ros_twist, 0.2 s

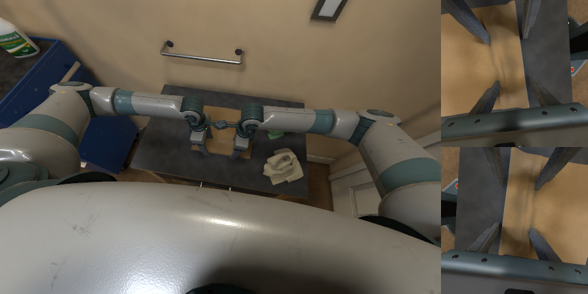R 426 -6 785, 0 14 -99, 100 -3 0, 82. L 424 115 786, -1 -14 -99, -100 2 0, 79. Base. Camera 115 10 1472, 41 6 -91, 15 -99 0

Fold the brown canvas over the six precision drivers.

right_twist: {linear: {x: -0.001, y: 0.000, z: -0.020}, angular: {x: 0.00, y: 0.00, z: 0.00}}
right_gripper: {position: 0.082}
left_twist: {linear: {x: -0.002, y: 0.001, z: -0.022}, angular: {x: 0.00, y: 0.00, z: 0.00}}
left_gripper: {position: 0.077}
cmd_vel: {linear: {x: 0.000, y: 0.000}, angular: {z: 0.00}}
